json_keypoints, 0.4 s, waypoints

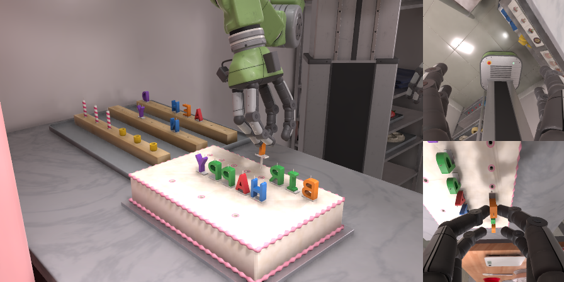R 605 -312 151, 25 24 -94, -69 72 0, 5, tips 18 -10 146, 18 11 147, -18 19 147, -18 -19 147. L 378 87 160, 0 0 -100, 0 -100 0, 126, tips 18 74 147, 18 -74 147, -18 -74 147, -18 74 147. Base. Camera 1308 -376 414, -93 -5 -36, -4 100 -1
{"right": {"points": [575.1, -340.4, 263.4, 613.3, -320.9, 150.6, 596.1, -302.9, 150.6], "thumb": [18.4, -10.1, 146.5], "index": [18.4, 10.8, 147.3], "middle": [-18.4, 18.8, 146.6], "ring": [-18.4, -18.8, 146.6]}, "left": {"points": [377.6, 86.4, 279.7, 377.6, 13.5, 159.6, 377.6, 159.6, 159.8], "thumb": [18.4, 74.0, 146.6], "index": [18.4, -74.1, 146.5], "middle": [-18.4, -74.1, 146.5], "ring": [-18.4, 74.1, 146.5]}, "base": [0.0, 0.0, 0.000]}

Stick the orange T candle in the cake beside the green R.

{"right": {"points": [579.9, -343.6, 257.2, 613.7, -318.9, 144.3, 599.7, -304.6, 145.0], "thumb": [18.4, -1.3, 142.5], "index": [18.4, -1.7, 142.2], "middle": [-18.4, 18.9, 146.8], "ring": [-18.4, -18.9, 146.8]}, "left": {"points": [377.7, 86.7, 279.5, 377.6, 13.7, 159.5, 377.7, 159.8, 159.6]}, "base": [0.1, 0.1, 0.001]}
